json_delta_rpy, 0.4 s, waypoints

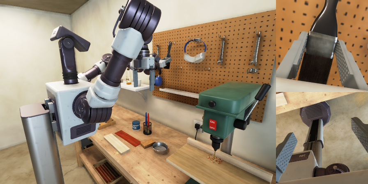R 327 -211 564, 0 0 -100, 0 -100 0, 104. L 840 44 679, 96 -1 28, -1 -100 -1, 50. Camera -135 -715 705, 63 74 -24, 76 -65 -3

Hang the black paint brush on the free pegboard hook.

{"right": {"position": {"x": 1.2, "y": 0.5, "z": -0.2}}, "left": {"position": {"x": 23.4, "y": -2.7, "z": -3.4}, "rotation": {"roll": -1.0, "pitch": -6.3, "yaw": 0.2}, "grip": 0.39}}
